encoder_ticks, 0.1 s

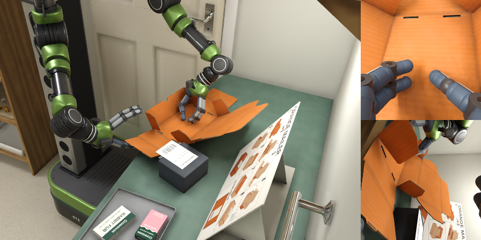R joints 40 -9 81 43 -81 -111, 420 -233 94, 52 85 -13, 2 14 99, 126, tips 0 -75 146, 12 74 147, -12 74 147. L joints -9 23 42 35 -98 -23, 494 -8 23, 8 -71 -70, -97 10 -21, 20, tips 0 19 146, 12 -18 146, -12 -18 146. Torso joints 745. Base. Camera 1040 -990 908, -40 67 -62, 85 52 2
2506,1951,2972,2538,1122,790,126,0,-75,146,12,74,147,-12,74,147,1940,2305,2527,2442,930,1787,20,0,19,146,12,-18,146,-12,-18,146,745,0,0,2048

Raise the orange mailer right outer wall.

2449,1969,2955,2551,1129,814,126,0,-75,145,12,74,147,-12,74,147,1936,2306,2512,2439,949,1784,30,0,28,149,12,-18,147,-12,-18,146,744,0,0,2048
